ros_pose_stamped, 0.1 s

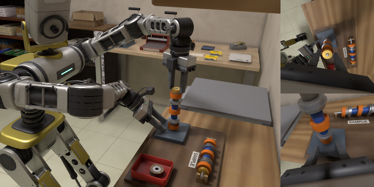R 484 43 45, 76 16 -63, 21 -98 0, 54. L 523 51 202, 0 0 -100, 85 -53 0, 42. Base. Camera 648 -786 554, -27 87 -41, 95 31 2
right_pose: {position: {x: 0.4839, y: 0.0427, z: 0.0452}, orientation: {x: -0.897, y: -0.095, z: -0.429, w: 0.045}}
right_gripper: {position: 0.0538}
left_pose: {position: {x: 0.5228, y: 0.0508, z: 0.2023}, orientation: {x: -0.876, y: -0.483, z: -0.002, w: 0.001}}
left_gripper: {position: 0.0420}
base: {forward: 0.0000, left: 0.0000, turn_left: 0.000}

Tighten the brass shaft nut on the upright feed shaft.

right_pose: {position: {x: 0.4836, y: 0.0413, z: 0.0364}, orientation: {x: -0.902, y: -0.095, z: -0.419, w: 0.043}}
left_pose: {position: {x: 0.5239, y: 0.0502, z: 0.2012}, orientation: {x: -0.736, y: -0.677, z: -0.002, w: 0.001}}
base: {forward: -0.0001, left: 0.0000, turn_left: 0.000}
